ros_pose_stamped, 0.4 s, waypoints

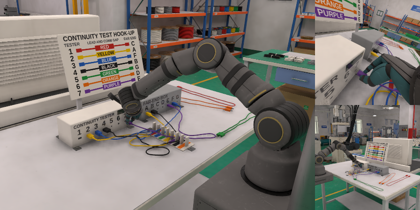R 636 -7 40, 46 2 -89, 9 -100 2, 2, tips 15 29 104, 13 49 106, 5 38 53. Base. Camera -138 669 525, 63 -68 -37, -72 -69 3
pose: {position: {x: 0.6360, y: -0.0069, z: 0.0398}, orientation: {x: -0.970, y: -0.049, z: -0.238, w: 0.001}}
gripper: {position: 0.0022}
thumb: {thumb_x: 0.0148, thumb_y: 0.0287, thumb_z: 0.1039}
index: {index_x: 0.0134, index_y: 0.0493, index_z: 0.1060}
middle: {middle_x: 0.0053, middle_y: 0.0378, middle_z: 0.0527}
base: {forward: 0.0000, left: 0.0000, turn_left: 0.000}

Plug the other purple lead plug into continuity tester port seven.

pose: {position: {x: 0.6416, y: -0.0073, z: 0.0393}, orientation: {x: -0.970, y: -0.050, z: -0.239, w: 0.001}}
gripper: {position: 0.0000}
thumb: {thumb_x: 0.0159, thumb_y: 0.0380, thumb_z: 0.1010}
index: {index_x: 0.0152, index_y: 0.0371, index_z: 0.1021}
middle: {middle_x: 0.0052, middle_y: 0.0379, middle_z: 0.0527}
base: {forward: 0.0000, left: 0.0002, turn_left: 0.000}
